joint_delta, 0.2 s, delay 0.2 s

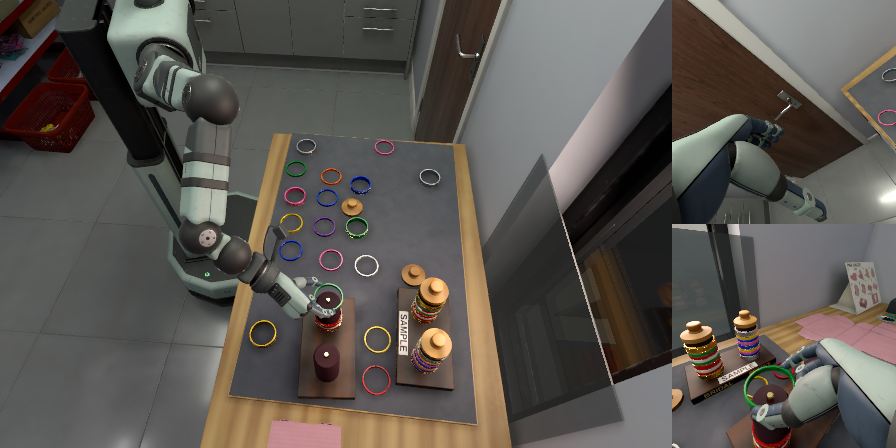R joints 134 48 -75 85 -60 23 42, 351 -710 165, 71 16 -68, 23 -97 1, 36, tips 14 6 105, 13 72 105, 5 37 53, -8 37 46. L joints 154 2 64 78 72 -31 -16, 499 9 432, 0 0 -100, -100 0 0, 81, tips 13 10 103, 18 -89 104, 3 -89 105, -11 -90 102. Torso joints 762. Base. Camera 312 -1023 893, 11 55 -83, 98 -18 1

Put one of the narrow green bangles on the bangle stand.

R474550558483511530466485t500512500i501488499m500500500r500500500 B500500500
